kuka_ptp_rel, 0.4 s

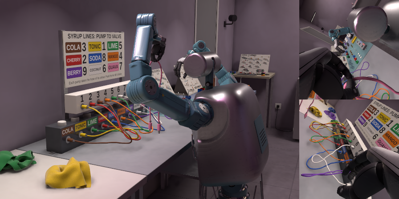R joints 138 80 -72 93 128 -96 -20, 426 -371 288, 8 17 -98, 58 79 19, 25, tips 15 27 124, 24 67 126, 7 67 125. L joints 150 58 -59 96 146 -94 -21, 319 210 413, 25 -24 -94, 7 97 -23, 0, tips 17 -38 107, 19 -53 109, 6 -45 63. Torso joints 151. Base. Camera -335 1575 520, 44 -88 -18, -89 -45 0

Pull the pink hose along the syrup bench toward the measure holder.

R: GRIP(24.6)
L: GRIP(0.3)
